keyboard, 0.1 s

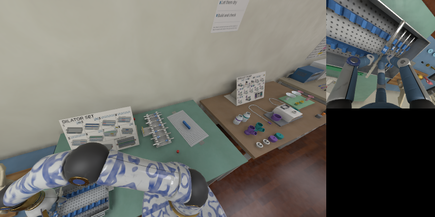R -507 687 46, -14 99 -5, -92 -15 -35, 5, tips 0 -15 146, 6 5 145, -5 5 146. Base. Camera 768, 0 70 72, 100 0 0

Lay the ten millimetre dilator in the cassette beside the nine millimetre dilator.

> f3 x5
